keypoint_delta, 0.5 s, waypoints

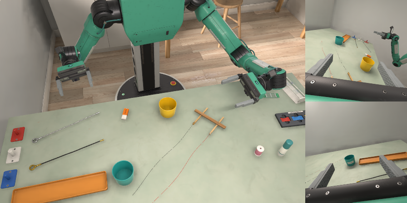R -327 713 678, 34 7 -94, -94 6 -33, 110. L 299 752 669, -95 7 -30, -31 -14 94, 110. Camera 1722, -2 77 64, 100 3 0

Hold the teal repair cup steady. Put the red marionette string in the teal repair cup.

R502509443526522539544508498 L467488484510545455517540511
